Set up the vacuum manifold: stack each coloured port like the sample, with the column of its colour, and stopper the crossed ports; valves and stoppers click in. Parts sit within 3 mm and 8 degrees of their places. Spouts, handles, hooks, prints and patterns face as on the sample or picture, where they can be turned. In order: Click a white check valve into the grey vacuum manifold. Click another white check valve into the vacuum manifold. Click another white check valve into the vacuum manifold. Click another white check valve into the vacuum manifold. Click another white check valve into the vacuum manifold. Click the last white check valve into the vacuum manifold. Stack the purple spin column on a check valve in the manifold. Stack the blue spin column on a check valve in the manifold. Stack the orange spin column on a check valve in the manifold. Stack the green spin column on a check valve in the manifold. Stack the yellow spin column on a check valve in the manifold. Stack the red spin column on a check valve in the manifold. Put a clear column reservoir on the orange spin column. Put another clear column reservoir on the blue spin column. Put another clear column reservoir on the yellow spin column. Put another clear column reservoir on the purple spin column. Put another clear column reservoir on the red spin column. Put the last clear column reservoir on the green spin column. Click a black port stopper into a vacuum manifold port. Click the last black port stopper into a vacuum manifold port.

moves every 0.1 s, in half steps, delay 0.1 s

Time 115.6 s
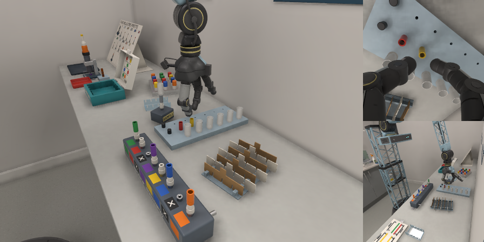C530 R508586423502600504548496588021t500476676i530625657m500521678r470623659e466410406

R500536500
R500530500
R500522500r500503497
hold
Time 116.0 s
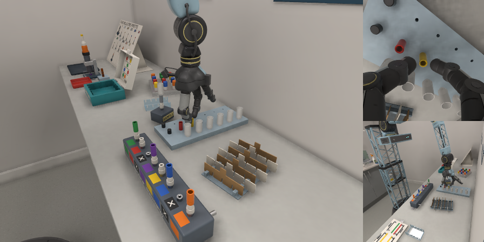C530 R508594423502600503548496588021t500476676i530625657m500521678r470623659e467417406

hold
hold
R500500500
Rt500502500m500498500r500502498
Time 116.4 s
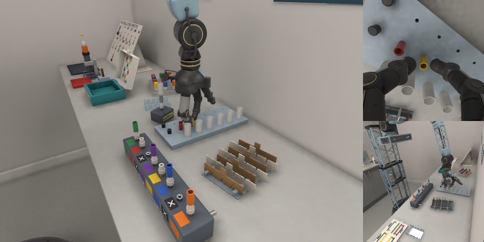C530 R508595423502600504548496588021t500476676i530625657m500521678r470622659e467418406

R500502500t500505500m500495500
R500502502t500505500m500495500
Rt500505500m500494500
Rt500502499m500497499
Rt500508497i500496503m500487495r500501499
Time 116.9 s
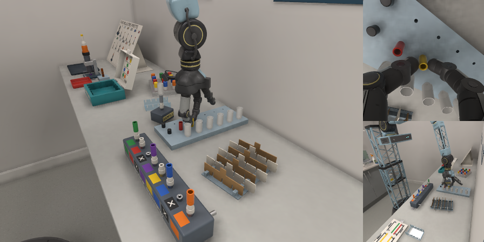C530 R508596423502600504548496588011t500481676i530625657m500516679r470621660e467419407

R500498498t500514494i500493506m500478490r500497502
R500484498t500517492i500493506m500474487r500493505
R500468498i500492506r500493506
R498454493t500517493i500492506m500475488r500495503
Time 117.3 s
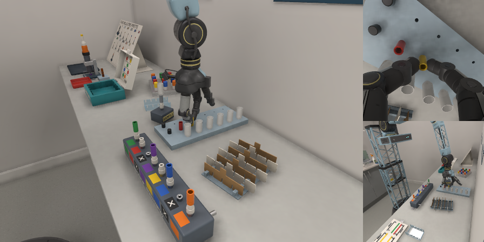C530 R508594423502600504548496588007t500483675i530618662m500513677r470613667e467418406

R494448484i500492506r500498501
R490440467i500492505r500497502
R483436444i500492505m500474487r500493504
R477440424i500492505
